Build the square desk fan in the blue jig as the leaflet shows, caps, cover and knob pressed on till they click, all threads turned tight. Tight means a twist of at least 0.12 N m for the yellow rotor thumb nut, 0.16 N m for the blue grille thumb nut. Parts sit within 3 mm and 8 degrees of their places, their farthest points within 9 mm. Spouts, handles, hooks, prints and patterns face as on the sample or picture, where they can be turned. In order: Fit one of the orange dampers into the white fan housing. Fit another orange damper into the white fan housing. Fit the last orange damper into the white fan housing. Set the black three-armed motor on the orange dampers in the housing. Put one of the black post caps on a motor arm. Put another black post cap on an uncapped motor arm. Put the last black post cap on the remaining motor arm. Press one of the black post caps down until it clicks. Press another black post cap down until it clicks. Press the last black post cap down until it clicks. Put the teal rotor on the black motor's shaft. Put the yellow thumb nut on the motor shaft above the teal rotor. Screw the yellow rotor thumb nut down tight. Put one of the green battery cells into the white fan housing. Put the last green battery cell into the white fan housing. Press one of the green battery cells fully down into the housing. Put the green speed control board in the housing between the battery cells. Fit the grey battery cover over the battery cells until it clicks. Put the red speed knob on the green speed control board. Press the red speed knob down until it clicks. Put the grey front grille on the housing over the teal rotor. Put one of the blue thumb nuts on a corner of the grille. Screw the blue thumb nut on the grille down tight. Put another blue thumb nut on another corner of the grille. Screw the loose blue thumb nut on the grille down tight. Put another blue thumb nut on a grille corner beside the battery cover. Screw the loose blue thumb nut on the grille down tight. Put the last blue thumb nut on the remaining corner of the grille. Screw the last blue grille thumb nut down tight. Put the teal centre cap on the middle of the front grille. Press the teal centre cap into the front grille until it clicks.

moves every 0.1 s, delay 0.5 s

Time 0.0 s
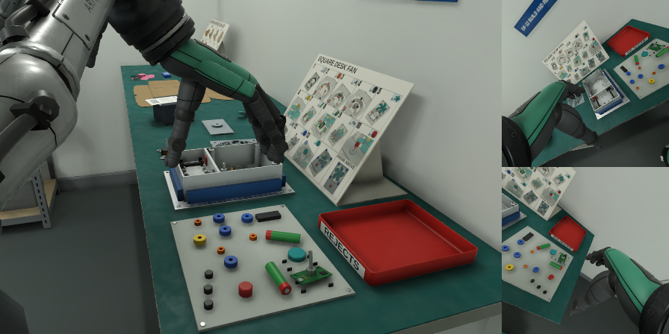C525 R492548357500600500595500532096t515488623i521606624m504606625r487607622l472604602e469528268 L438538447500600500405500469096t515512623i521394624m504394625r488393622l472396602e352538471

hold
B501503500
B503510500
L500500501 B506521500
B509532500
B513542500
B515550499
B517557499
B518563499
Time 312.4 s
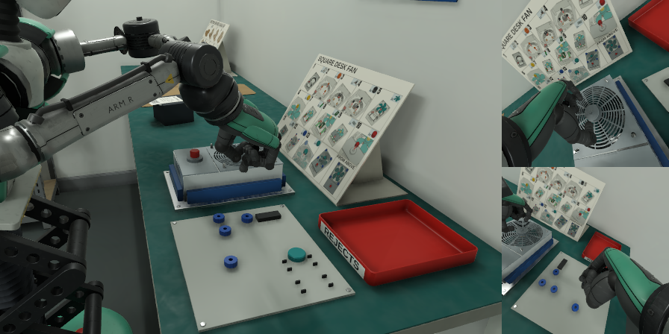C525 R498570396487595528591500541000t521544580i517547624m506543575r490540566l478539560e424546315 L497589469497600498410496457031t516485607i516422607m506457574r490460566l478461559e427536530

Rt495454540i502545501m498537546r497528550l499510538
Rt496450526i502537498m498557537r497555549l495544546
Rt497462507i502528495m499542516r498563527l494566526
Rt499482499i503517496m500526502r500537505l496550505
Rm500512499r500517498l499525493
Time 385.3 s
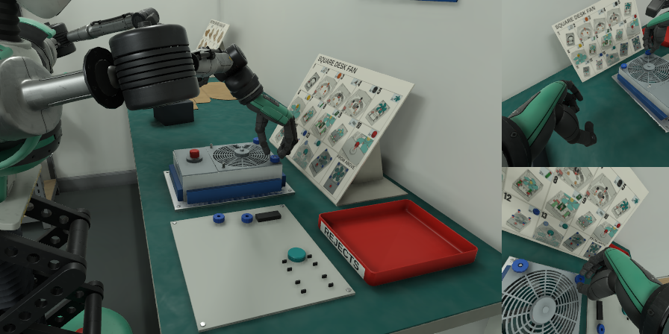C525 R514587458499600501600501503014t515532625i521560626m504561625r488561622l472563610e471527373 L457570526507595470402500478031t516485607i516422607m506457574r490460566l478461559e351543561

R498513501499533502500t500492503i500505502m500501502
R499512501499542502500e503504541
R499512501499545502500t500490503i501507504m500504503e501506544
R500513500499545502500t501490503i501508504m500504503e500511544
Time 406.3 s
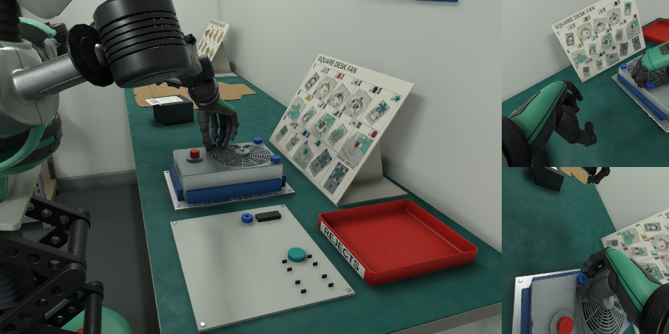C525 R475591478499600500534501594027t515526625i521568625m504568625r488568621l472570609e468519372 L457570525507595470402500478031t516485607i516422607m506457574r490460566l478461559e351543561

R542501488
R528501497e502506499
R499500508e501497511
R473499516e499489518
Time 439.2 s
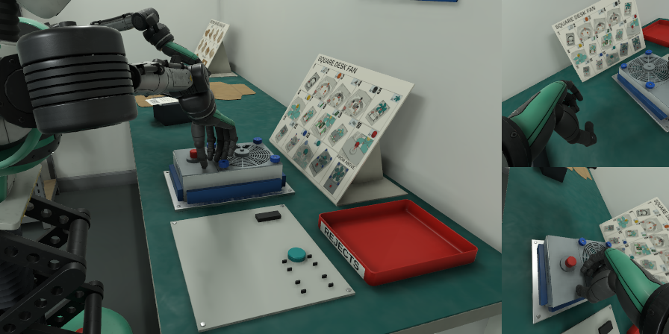C525 R475591451499600500534501594027t515526624i521568625m504568625r488568622l472571609e459525345 L457570526507595470402500478031t516485607i516422607m506457574r490460566l478461559e351543561

R501501506
R480500510
R480498508e500493504
R491499503
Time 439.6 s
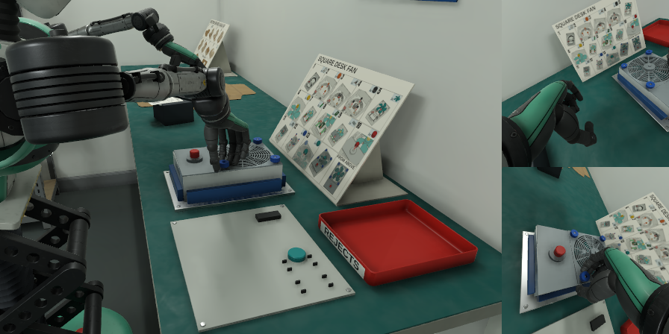C525 R488590445499600500534500594029t515526624i522571626m504568625r488568622l472571609e458528342 L457570526507595470402500478031t516485607i516422607m506457574r490460566l478461559e351543561

hold
hold
hold
hold
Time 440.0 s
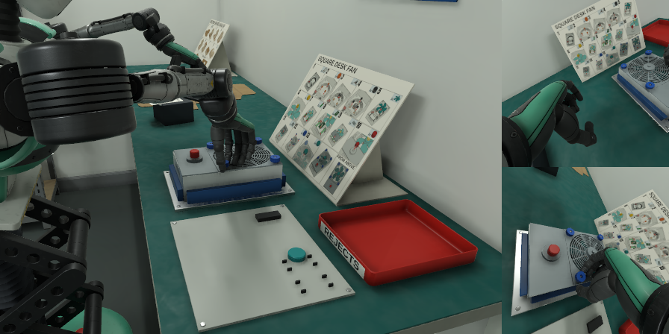C525 R485591448499600500534501594027t515526624i521568625m504568625r488568622l472571609e459527344 L457570526507595470402500478031t516485607i516422607m506457574r490460566l478461559e351543561

R479500506
R462500510
R472500503
R499499492
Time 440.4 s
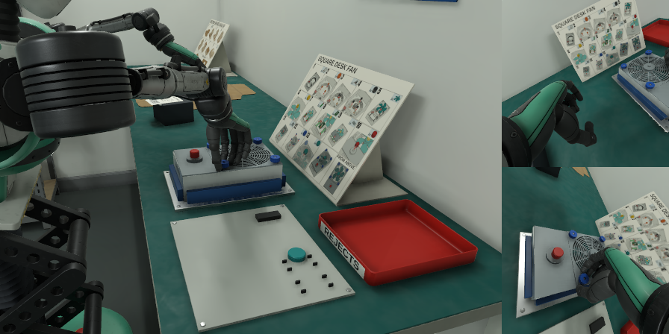C525 R485591448499600500534500594027t515526624i521568625m504568625r488568622l472571609e459526344 L457570525507595470402500478031t516485607i516422607m506457574r490460566l478461559e351543561

R528500485
R544500484e498505495
R543501489
R528500497
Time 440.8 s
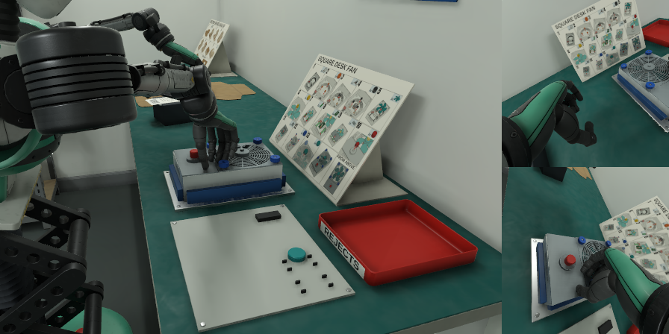C525 R476591450499600500534501594027t515526624i521568625m504568625r488568622l472571609e459525345 L457570525507595470402500478031t516485607i516422607m506457574r490460566l478461559e351543561

R498500508
R473499515
R457499516e501491506
R457499510e499491504
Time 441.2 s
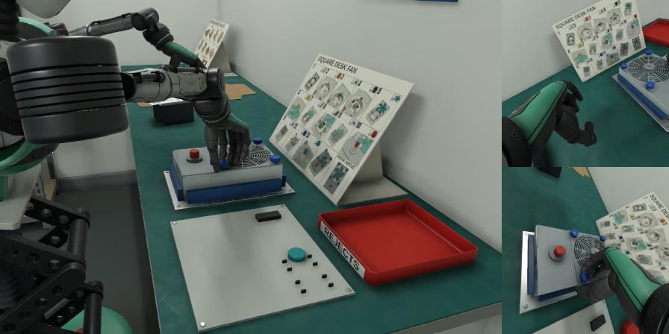C525 R489591445499600500534500594029t515526624i522570626m504568625r488568622l472571609e458527343 L457570526507595470402500478031t516485607i516422607m506457574r490460566l478461559e351543561

R477500499e496496496
R502500490e495503491
R528501484e496509491
R544499484e498507494
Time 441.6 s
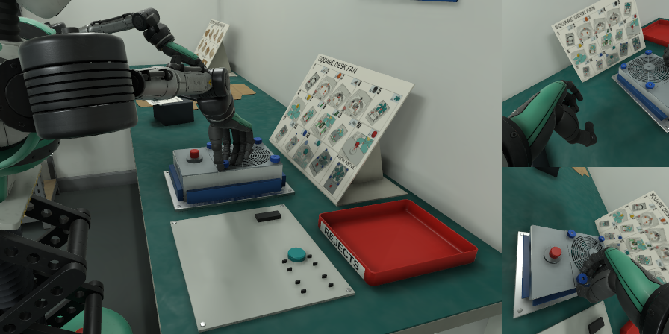C525 R484591449499600500534501594027t515526624i521568625m504568625r488568622l472571609e459527344 L457570525507595470402500478031t516485607i516422607m506457574r490460566l478461559e351543561

R542501489
R528500497
R499501508
R473499515
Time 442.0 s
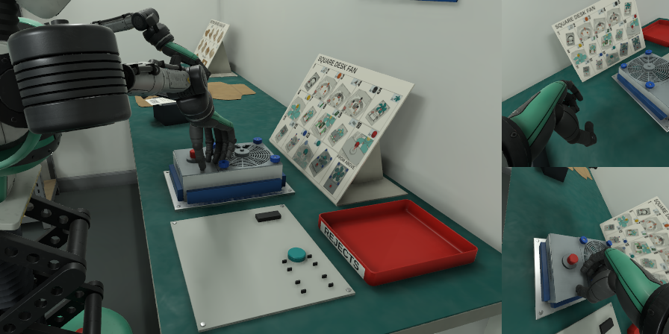C525 R479591448499600500533500594027t515526624i521568625m504568625r488572623l472571609e458526343 L457570526507595470402500478031t516485607i516422607m506457574r490460566l478461559e351543561

R457499516e500489505
R457499510e498489502
R477500499
R502499490
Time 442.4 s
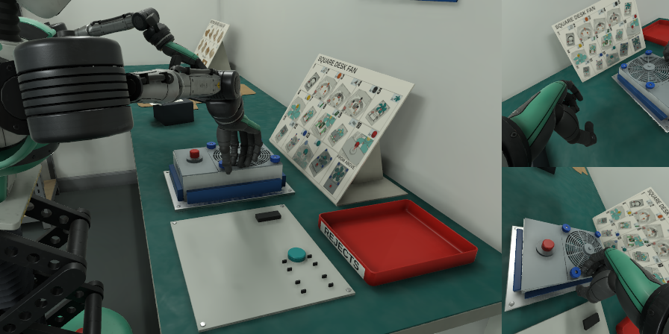C525 R491591445499600500534501594027t515526624i521568625m504568625r488568622l472571609e458527343 L457570525507595470402500478031t516485607i516422607m506457574r490460566l478461559e351543561

R528501484
R544500484
R543501489
R528500497
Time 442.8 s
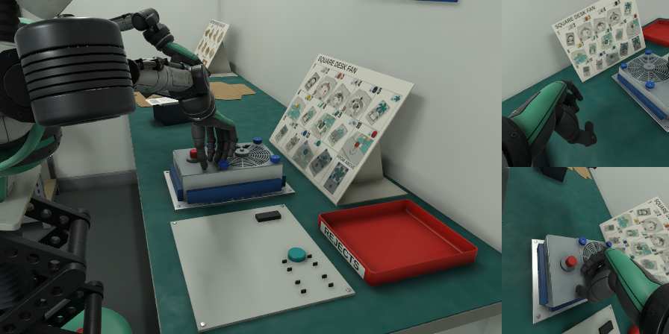C525 R475591450500600500534500594027t515526624i521568625m504568625r488568622l472571609e458524345 L457570526507595470402500478031t516485607i516422607m506457574r490460566l478461559e351543561

R499500508
R473499515e502490508
R457499516e500488505
R457499510e498489503
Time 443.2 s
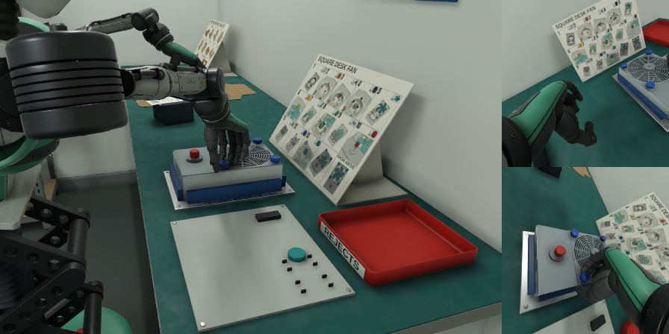C525 R486591446499600500533500594029t515526624i522570626m504569626r488569622l472571609e458526343 L457570526507595470402500478031t516485607i516422607m506457574r490460566l478461559e351543561

R477499499
R502501489
R529501484
R544500484
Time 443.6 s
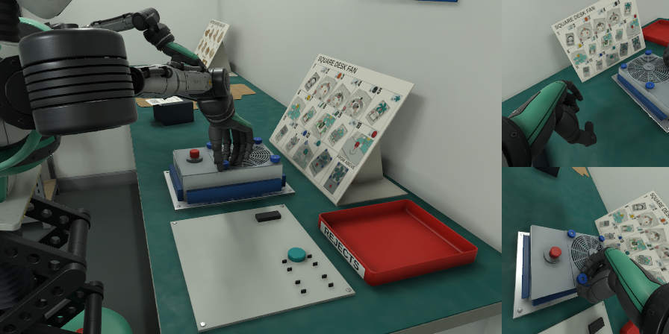C525 R484591449499600500534500594027t515526624i521568625m504568625r488568622l472571609e459526345 L457570525507595470402500478031t516485607i516422607m506457574r490460566l478461559e351543561

R542501489
R527501497
R499500508
R473499516e503491509
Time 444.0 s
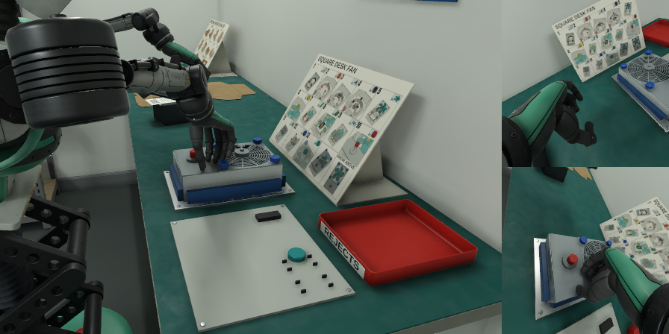C525 R477591448499600500533500594027t515526624i521568625m504568625r488571622l472571609e458524344 L457570526507595470402500478031t516485607i516422607m506457574r490460566l478461559e351543561

R457499516e500487506
R457499510e498489502
R477500499e496496495
R502500489
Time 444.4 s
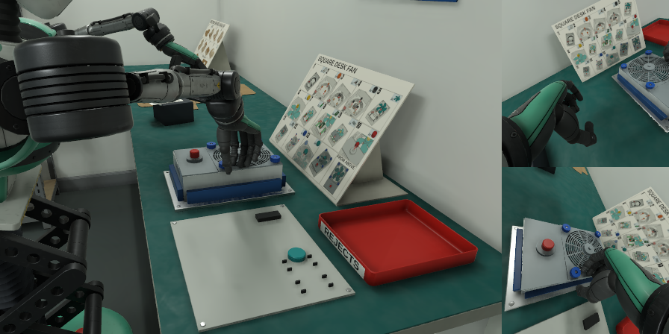C525 R491591445499600500534500594027t515526624i521568625m504568625r488568622l472571609e458527343 L457570525507595470402500478031t516485607i516422607m506457574r490460566l478461559e351543561

R529500484
R544500484
R542501489
R528501497
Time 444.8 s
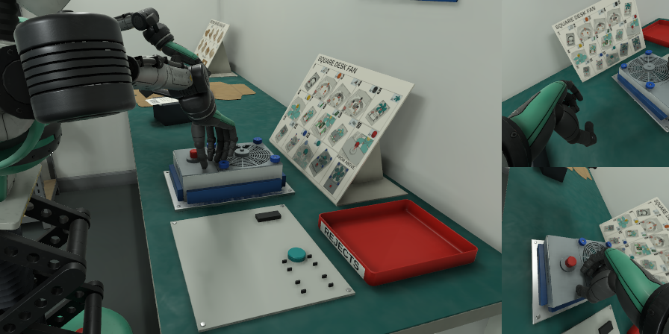C525 R475591451499600500534500594027t515526624i521568625m504568625r488568622l472571609e459523346 L457570526507595470402500478031t516485607i516422607m506457574r490460566l478461559e351543561

R499500508500500500500e504495508
R473499516e502488508
R457499516
R457499510
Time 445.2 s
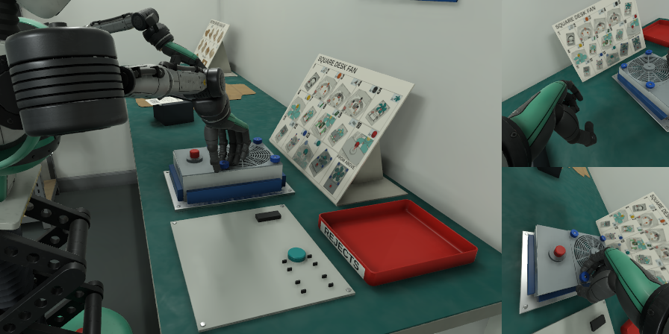C525 R488591445499600500534500594029t515526624i522570626m504568625r488568622l472571609e458526343 L457570526507595470402500478031t516485607i516422607m506457574r490460566l478461559e351543561

R477500499
R502500489
R529500484
R544500484
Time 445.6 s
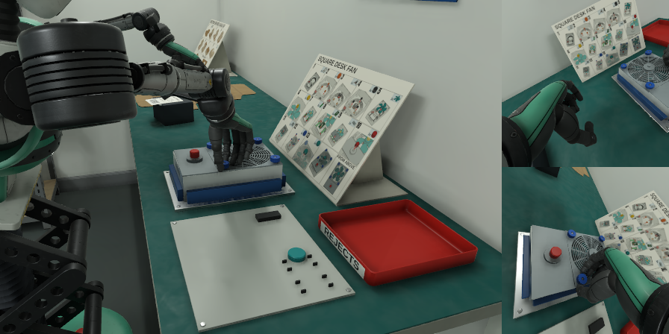C525 R484591449499600500534501594027t515526624i521567625m504568625r488568622l472571609e459525345 L457570525507595470402500478031t516485607i516422607m506457574r490460566l478461559e351543561

R542501489e502506500
R528501497e504500506
R502500505e503495507
R481499510
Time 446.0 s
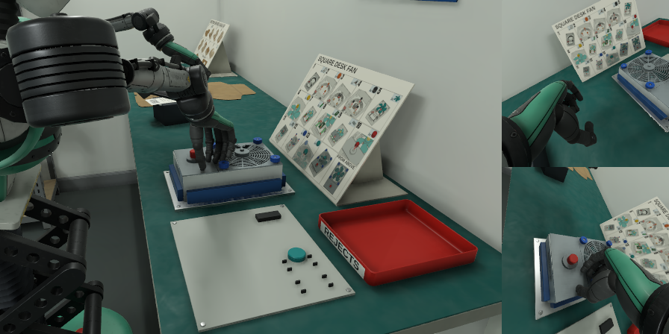C525 R477591448499600500533500594027t515526624i521567625m504568625r488571622l472571609e458524344 L457570526507595470402500478031t516485607i516422607m506457574r490460566l478461559e351543561

R479499508
hold
hold
R501500500
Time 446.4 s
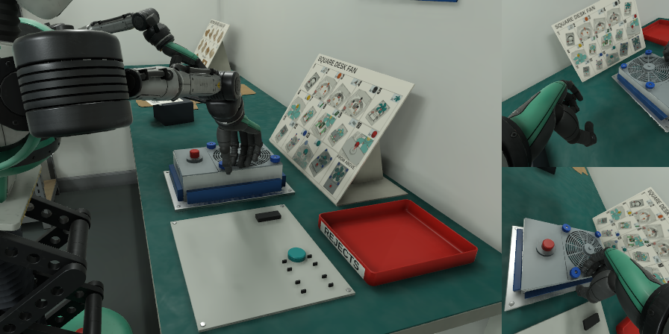C525 R491591445499600500534500594027t515526624i521568625m504568625r488568622l472571609e458526344 L457570525507595470402500478031t516485607i516422607m506457574r490460566l478461559e351543561

R496500501
R477499507
R461499510
R473499503
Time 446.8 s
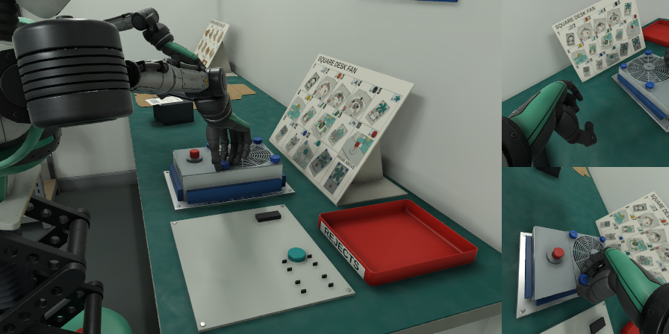C525 R485591448499600500534501594027t515526624i521567625m504568625r488568622l472571609e459524345 L457570526507595470402500478031t516485607i516422607m506457574r490460566l478461559e351543561

R499500492e495500493
R528500485e495504490
R544500484
R544501489
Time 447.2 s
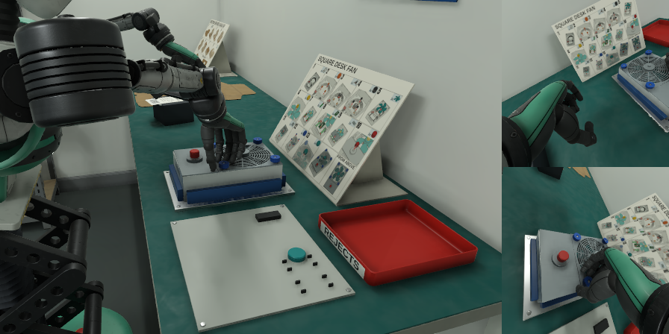C525 R477591450499600500534501594027t515526624i521567625m504568625r488568622l472571609e459523346 L457570525507595470402500478031t516485607i516422607m506457574r490460566l478461559e351543561

R529501496
R502500505
R480499510
R479499509
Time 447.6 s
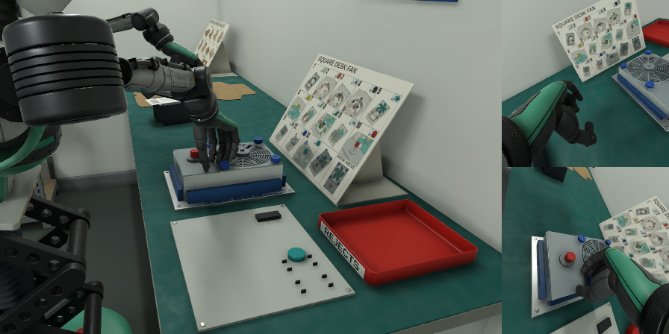C525 R481591447499600500533500594028t515526624i521567625m504570626r488571622l472571609e457523344 L457570526507595470402500478031t516485607i516422607m506457574r490460566l478461559e351543561

hold
hold
hold
hold
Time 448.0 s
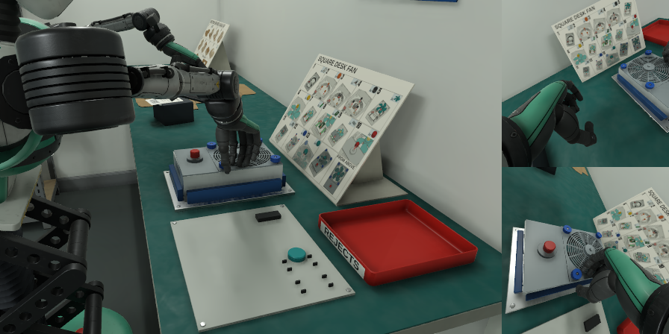C525 R487591447499600500534501594027t515526624i521568625m504568625r488568622l472571609e459525345 L457570525507595470402500478031t516485607i516422607m506457574r490460566l478461559e351543561

R499494500
R499490500e497494498
R500489498500503500500
R501492498500505500500
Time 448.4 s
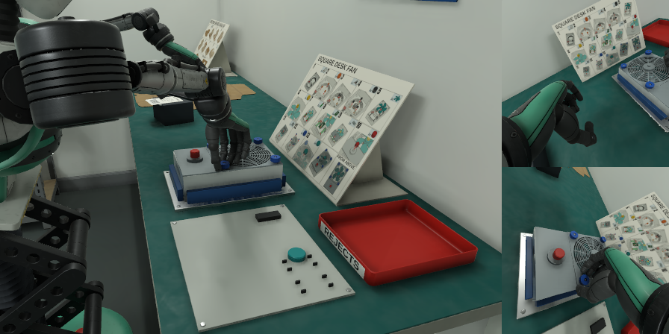C525 R485591448499600500534501594027t515526624i521568625m504568625r488568622l472571609e459524345 L457570525507595470402500478031t516485607i516422607m506457574r490460566l478461559e351543561

R501494498500504500500
hold
hold
hold
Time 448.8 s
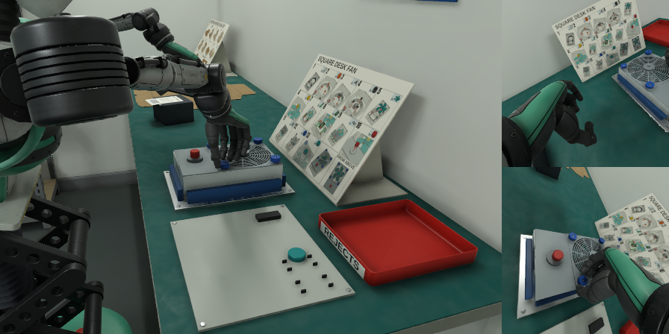C525 R485588448499600500535501594027t515526624i521568625m504568625r488568622l472571609e458523345 L457570526507595470402500478031t516485607i516422607m506457574r490460566l478461559e351543561

R501501500t500505500i500495500m500495500r500495500l501494500
R502501499
R502501499t500505500i500495500m500495500r500495500l500494500
Rt500504500i500494500m500495500r500495500l500494500
Rt500504500m500495500r500495500
R500501500t500502500i500498500m500499500
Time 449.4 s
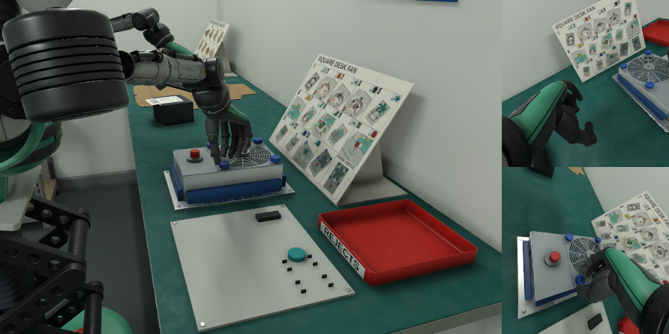C525 R485587447499600500538501592027t515526624i521568625m504568625r488568622l472571609e457522344 L457570526507595470402500478031t516485607i516422607m506457574r490460566l478461559e351543561

R499504500t501513496i499493498m500497499
R499509499t500502500i500499500m500499500
R499511499t501509497i500495498m500497499
R499513498499503501500t502517493i500491496m501495498
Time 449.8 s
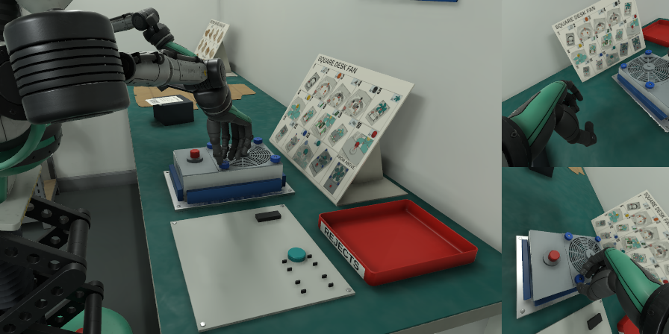C525 R486587447499600500538501592015t515531624i521561626m504561625r488562622l472563610e457522344 L457570525507595470402500478031t516485607i516422607m506457574r490460566l478461559e351543561

R498513497499516501500t500497501i500504501m500501501e503506502
R498513498498530501500r500498500l500498500e506510502
R498513498499541501500r500500499l500500499
R499513498499546501500t500491503i500505503m500503502r500501500l500501500
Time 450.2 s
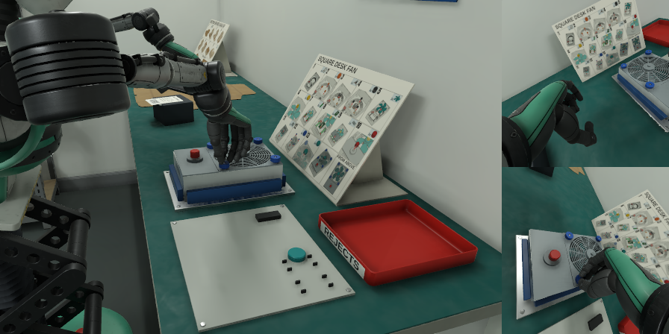C525 R486588448499600500538500592001t516540623i521555625m504557625r488559622l473560610e458523344 L457570526507595470402500478031t516485607i516422607m506457574r490460566l478461559e351543561

R499512499499549502500t501490503i500506503m500503502r500501500l500501500
R500513500499549502500t502489503i500507503e517489542
R500513500499549502500t502494502i501510503m500502502e516489550
R499512499499550502500t501501500i501513504m499502503e514490551
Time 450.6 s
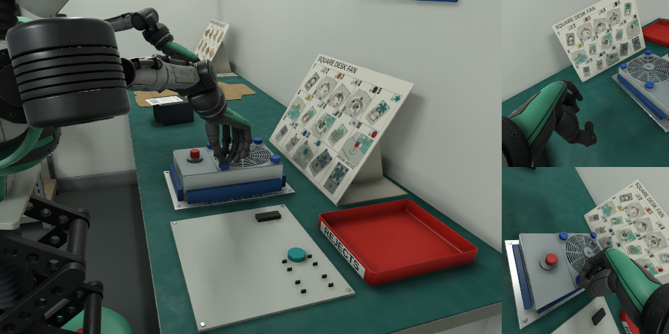C525 R485589448500600501556499583000t515543622i521554623m504555624r488558622l473560610e458524344 L457570526507595470402500478031t516485607i516422607m506457574r490460566l478461559e351543561

R499512499499550502500i501515505m499502504e512495551
R499512499498549502500t500503499i501515504m499502504e508495552
R499512498498537502500i501516504e505499539
R498513497499519502500
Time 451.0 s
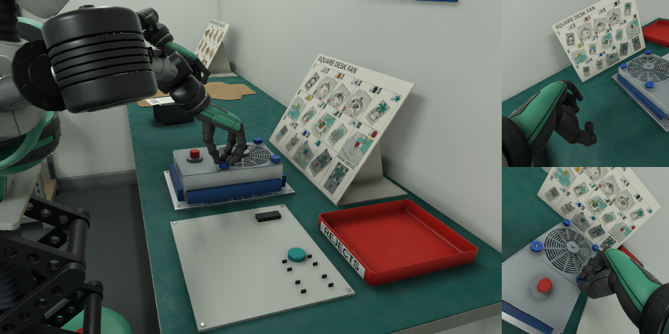C525 R485589448500600502597500525006t515533625i520550623m504557623r488559621l473560609e465520360 L457570526507595470402500478031t516485607i516422607m506457574r490460566l478461559e351543561

Ri501515503
hold
R498513497499501502500t499499500i501515503m499503503r500501500l500501500
R498510497t499493500i501521502m499510503r500507500l500507500
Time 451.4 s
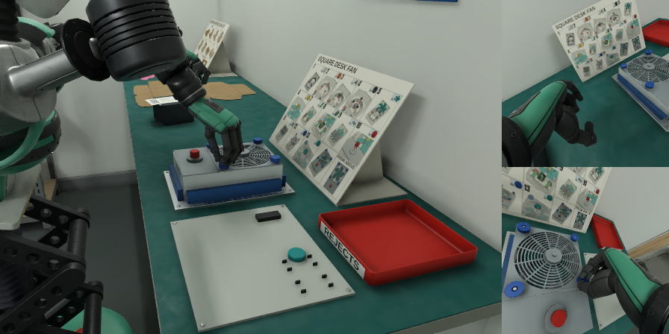C525 R486589449501600502594500466006t516535625i521553624m504558624r488558621l473560609e467517375 L457570526507595470402500478031t516485607i516422607m506457574r490460566l478461559e351543561

R499504497t500492500i501524501m499513503r500508500l500509500
R500498497i500513500m499514504l500507500
R500492497i499494499m499515504
R500490498i499489499m500511502
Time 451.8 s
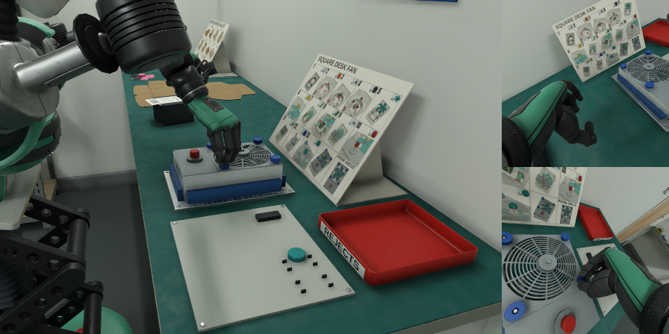C525 R486589449501600502587500451007t516536624i521557625m504558625r488558621l473560609e468516379 L457570526507595470402500478031t516485607i516422607m506457574r490460566l478461559e351543561

R500492499i500490499m501498498
Rm501494498
Ri500498500m500494498
hold
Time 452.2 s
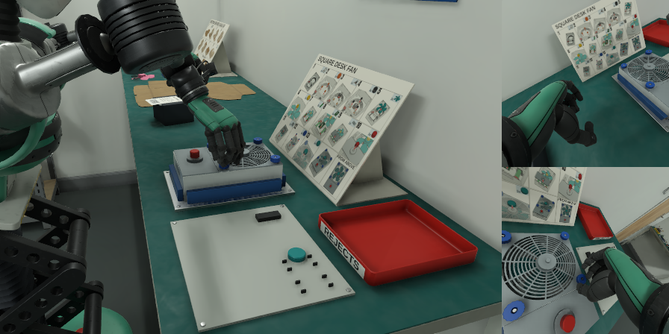C525 R486588448500600501587500450028t515528624i522579626m504564625r488566621l473568609e468516379 L457570526507595470402500478031t516485607i516422607m506457574r490460566l478461559e351543561

hold
R500503500500497500500m500499500
R500505500500493500500
R499505500500486500500
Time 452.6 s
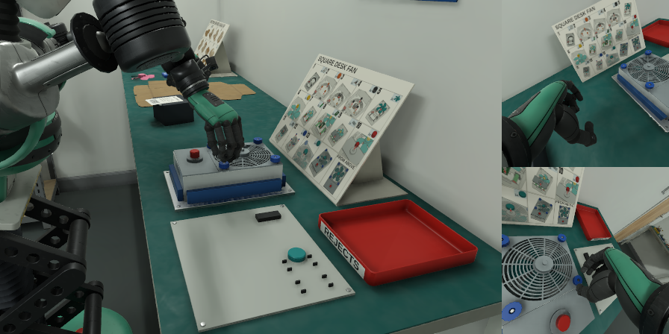C525 R486585448500600501587501450026t515527624i521567625m504570626r488567622l473569609e467515378 L457570525507595470402500478031t516485607i516422607m506457574r490460566l478461559e351543561

R499502499500478501500e497500482
R499500499500473500500
R500499499500473500500
R500500499500477500500
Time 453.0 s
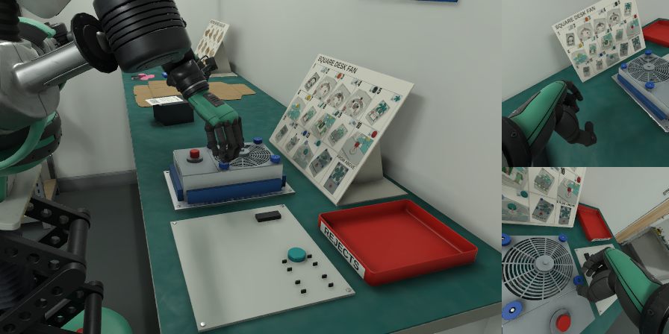C525 R486587448500600501589501454024t515527624i521566626m504566625r488567622l473569609e467516377 L457570526507595470402500478031t516485607i516422607m506457574r490460566l478461559e351543561

R500500500501482500500
R499500500501490500500
hold
hold
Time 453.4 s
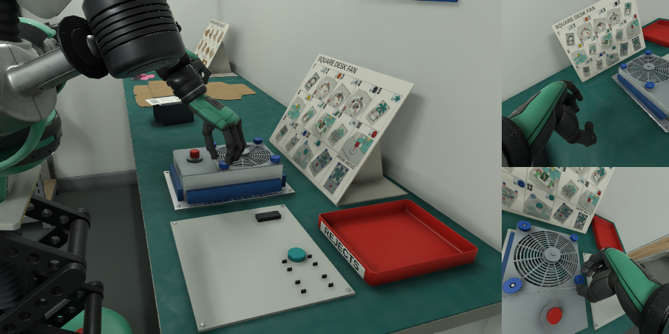C525 R486587448499600500598501482024t515527624i521566626m504566625r488567622l473569609e466516371 L457570525507595470402500478031t516485607i516422607m506457574r490460566l478461559e351543561

R500500500500500500500
hold
hold
R500501500t500504500i500495500m500495500r500495500l500495500
